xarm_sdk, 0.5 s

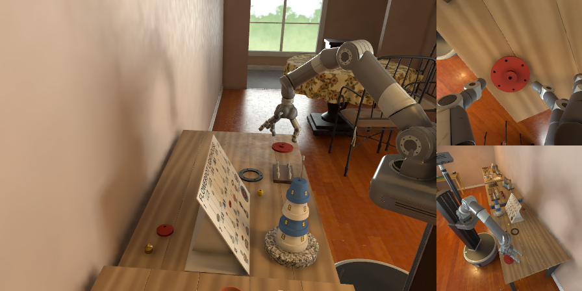R 652 -289 77, 0 1 -100, 99 -11 0, 96, tips 0 -61 176, 30 124 157, 0 59 178, -30 119 162. Base. Camera 72 1185 759, 50 -75 -43, -83 -56 1
arm.set_servo_cartesian([651.9, -288.8, 76.6, -179.7, -0.6, 83.6])
arm.set_gripper_position(538)
arm.move_thumb(0.0, -61.0, 175.7)
arm.move_index(30.3, 124.5, 156.8)
arm.move_middle(0.0, 58.7, 178.2)
arm.move_ring(-30.3, 118.8, 162.1)
base.move(0.0, 0.0, 0.0)

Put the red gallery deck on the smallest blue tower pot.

arm.set_servo_cartesian([653.9, -293.6, 58.5, -179.8, -0.1, 83.6])
arm.set_gripper_position(542)
arm.move_thumb(0.0, -60.9, 175.7)
arm.move_index(30.3, 124.2, 157.0)
arm.move_middle(0.0, 58.6, 178.1)
arm.move_ring(-30.3, 124.3, 156.5)
